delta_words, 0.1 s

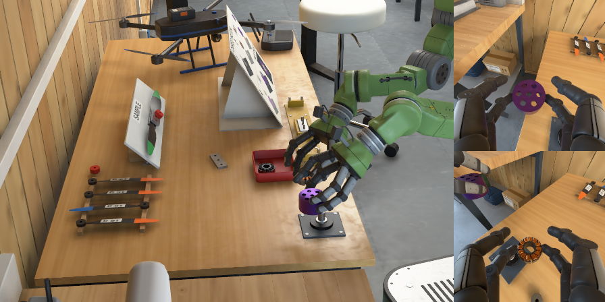R 146 865 1487, -57 59 -57, -71 0 71, 60, tips 18 -38 147, 18 38 147, -18 28 150, -18 -28 150. L 143 814 1304, -77 59 -24, -30 0 95, 71, tips 19 44 147, 18 -44 147, -18 -34 150, -18 34 149. Base. Camera 994, -2 48 88, 100 4 0

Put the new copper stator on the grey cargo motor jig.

R right 25 down 3 near 34 tipnear 1 ccw 5 tipleft 1 close 1t500500500i500500500m500489498r500512498 L right 0 open 1t500500500i500499500m500512498r500488498 B500500500
